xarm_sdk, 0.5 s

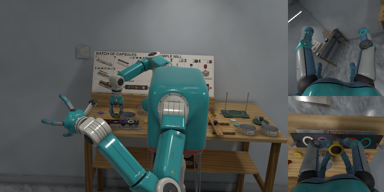R 346 -391 85, 0 1 -100, 77 -63 -1, 29, tips 0 -21 123, 21 0 123, 0 22 124, -21 0 124. L 415 376 385, 72 -69 -7, -69 -72 2, 126, tips 0 73 123, 73 0 123, 0 -73 123, -73 0 123. Base. Camera 59 1449 844, 6 -94 -32, -100 -8 4
right.set_servo_cartesian([345.9, -391.3, 84.8, -179.7, -0.5, 50.7])
right.set_gripper_position(199)
right.move_thumb(0.0, -21.3, 122.9)
right.move_index(20.9, 0.0, 123.2)
right.move_middle(0.0, 21.6, 123.5)
right.move_ring(-21.1, 0.0, 123.5)
left.set_servo_cartesian([415.5, 376.1, 384.9, 162.4, -85.6, -26.3])
left.set_gripper_position(850)
left.move_thumb(0.0, 72.7, 123.1)
left.move_index(72.8, 0.0, 123.1)
left.move_middle(0.0, -72.8, 123.1)
left.move_ring(-72.8, 0.0, 123.1)
base.move(0.0, 0.0, 0.0)

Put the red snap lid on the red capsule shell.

right.set_servo_cartesian([350.0, -395.0, 58.7, -179.7, -0.6, 50.8])
right.set_gripper_position(261)
right.move_thumb(0.0, -28.3, 122.9)
right.move_index(27.9, 0.0, 123.2)
right.move_middle(0.0, 28.1, 123.5)
right.move_ring(-28.1, 0.0, 123.5)
left.set_servo_cartesian([415.5, 376.1, 384.9, 162.2, -85.6, -26.1])
base.move(-0.1, 0.0, 0.0)
